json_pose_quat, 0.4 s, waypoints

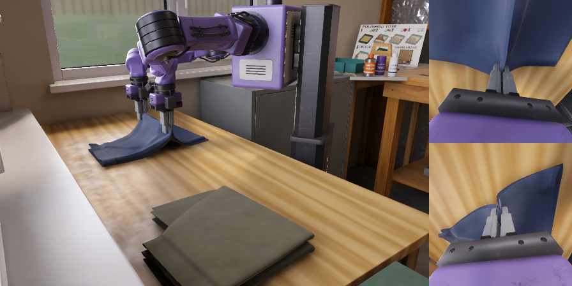R 512 151 855, 0 0 -100, -50 -86 0, 10. L 319 264 857, 0 0 -100, -51 -86 0, 7. Base. Camera -319 1185 1188, 42 -84 -33, -90 -44 -2
{"right": {"position": [0.512, 0.151, 0.855], "rotation": [0.001, -0.965, 0.262, 0.001], "gripper": 0.010}, "left": {"position": [0.319, 0.264, 0.857], "rotation": [0.000, 0.964, -0.266, 0.002], "gripper": 0.007}, "base": [0.000, 0.000, 0.000]}

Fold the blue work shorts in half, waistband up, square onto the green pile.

{"right": {"position": [0.513, 0.151, 0.899], "rotation": [0.000, -0.965, 0.262, 0.000], "gripper": 0.005}, "left": {"position": [0.318, 0.264, 0.900], "rotation": [0.001, 0.964, -0.266, 0.000], "gripper": 0.004}}
